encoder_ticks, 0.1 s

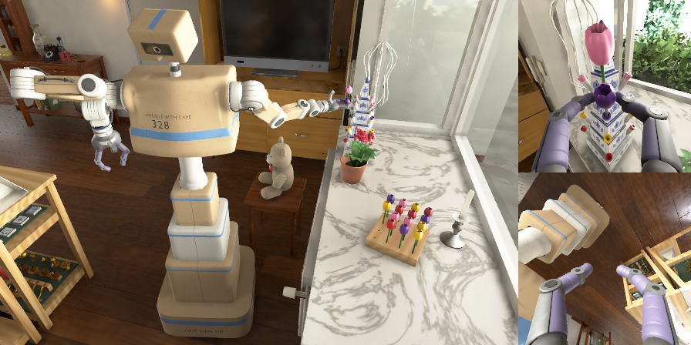R joints 120 30 -91 131 -84 37 -116, 244 -205 435, -15 -5 -99, 62 -78 -5, 36, tips 0 -27 146, 0 26 147. L joints -46 12 127 47 -11 3 118, -506 748 356, -54 83 -10, 84 54 -1, 25, tips 0 22 145, 0 -20 146. Torso joints 576. Base. Camera 1269 385 1110, -82 -5 -56, -5 100 -2
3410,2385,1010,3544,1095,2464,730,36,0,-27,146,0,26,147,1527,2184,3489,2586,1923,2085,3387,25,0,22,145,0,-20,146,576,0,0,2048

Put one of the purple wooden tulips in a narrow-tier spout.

3410,2385,1010,3544,1095,2464,731,36,0,-27,146,0,26,147,1526,2188,3489,2575,1925,2090,3385,10,0,12,142,0,-6,141,576,0,0,2048
